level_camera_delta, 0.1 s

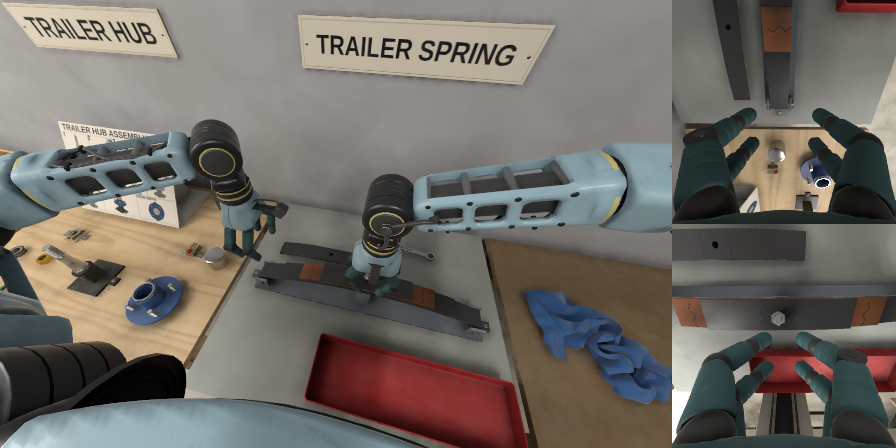R 73 437 214, 0 100 0, 97 0 -23, 24, tips 19 -20 131, 19 20 131, -19 20 131, -19 -20 131. L -174 401 293, 0 100 0, -23 0 -97, 57, tips 19 37 131, 19 -36 131, -19 -36 131, -19 37 131. Base. Camera 610, 0 76 65, 100 0 0

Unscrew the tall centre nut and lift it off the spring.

R500499499500500500501t500500499i500500500m500500500r500500500 L500499499500500500501t500500500i500500500m500500500r500500500 B512507502
